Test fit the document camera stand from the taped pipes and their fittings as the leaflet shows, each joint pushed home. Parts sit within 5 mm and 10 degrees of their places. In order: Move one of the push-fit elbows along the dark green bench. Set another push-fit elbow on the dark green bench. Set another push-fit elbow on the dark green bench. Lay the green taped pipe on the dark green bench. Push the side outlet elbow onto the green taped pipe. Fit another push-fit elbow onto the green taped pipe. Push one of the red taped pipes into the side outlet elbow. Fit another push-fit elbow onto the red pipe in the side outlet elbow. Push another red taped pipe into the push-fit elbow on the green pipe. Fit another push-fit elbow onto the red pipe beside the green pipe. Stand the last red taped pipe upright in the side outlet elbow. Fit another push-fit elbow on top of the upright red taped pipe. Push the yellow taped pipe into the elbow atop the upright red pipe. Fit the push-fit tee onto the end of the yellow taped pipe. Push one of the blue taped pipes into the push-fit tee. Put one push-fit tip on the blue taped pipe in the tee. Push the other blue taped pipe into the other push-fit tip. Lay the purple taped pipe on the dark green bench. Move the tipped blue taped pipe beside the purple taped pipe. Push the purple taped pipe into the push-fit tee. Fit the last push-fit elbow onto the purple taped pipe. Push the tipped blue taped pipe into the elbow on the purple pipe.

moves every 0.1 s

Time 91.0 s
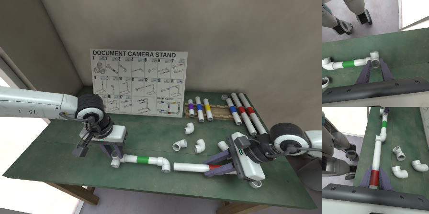C544 R542620296450586506510499600026e635536253 L454620309499600502400499508032e397517277 E490544

R506485499 L500495500500490500500
R502495499 L499498499500484499500
L499500498500482499500
L500500498499482499500
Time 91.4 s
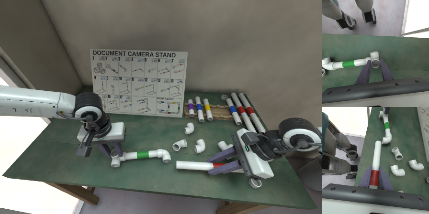C544 R544616296450586506510499600026e636535250 L454619309499600502401500487032e396516276 E490544

L500500498499482500500e503496501
L500500498500481500500
L500500498500481499500
L500500498500482499500
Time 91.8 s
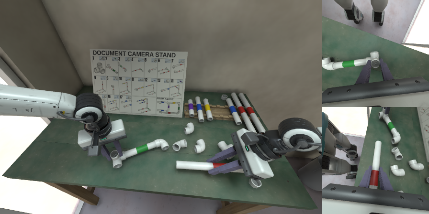C544 R544616296450586506510499600026e635535250 L454619308499600501409500459032e397515277 E490544

L500500498500482500500
L500500498500482500500
L500500499500481499500
L499500499500481499500
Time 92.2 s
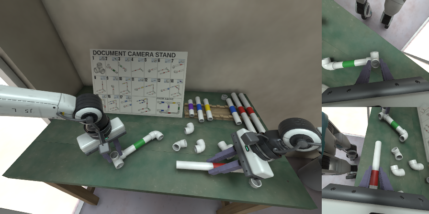C544 R544616296450586506510499600026e635535250 L454619308499600501424500435032e397515277 E490544

L499500498500482499500
L500500498500482500500e502496500
L500500499500481500500
L500500499500481499500
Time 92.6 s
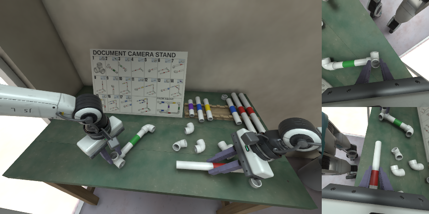C544 R544616296450586506510499600026e635535250 L454619307499600500447499415032e397514277 E490544

L500500498500482499500
L500500497500482500500
L500500498500482500500
L500500499500482500500
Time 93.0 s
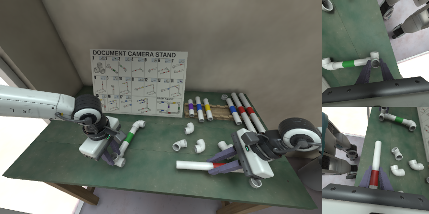C544 R544616296450586506510499600026e636535250 L454620306499600499473499404032e397514276 E490544

L499501499500484500500
L499502499501487500500
L500504499501493499500
L500504499500498500520
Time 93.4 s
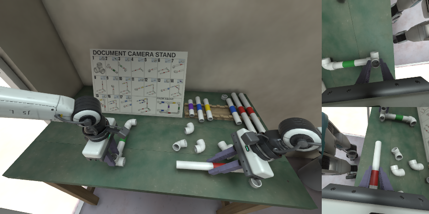C544 R544616296450586506510499600026e636535250 L453621305500600500492500400032e397514276 E490544

L500503500
Le502497501
hold
hold
